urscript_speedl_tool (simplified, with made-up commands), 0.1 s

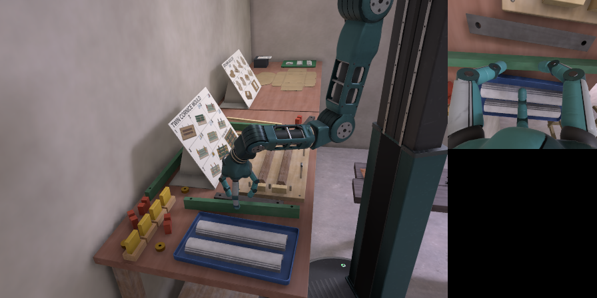R 0 632 838, 0 100 0, 77 0 -63, 64, tips 0 -40 152, 34 20 152, -35 20 152. Base. Camera 701, -4 47 88, 100 8 0

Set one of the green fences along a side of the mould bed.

speedl(in_tool([0.014, -0.013, 0.002, -0.08, 0.02, 0.17]), a=5)
rq_move(144)
set_thumb([0.000, 0.000, 0.000])
set_index([0.000, 0.000, 0.000])
set_middle([0.000, 0.000, 0.000])
set_base([0.000, 0.000, 0.00])
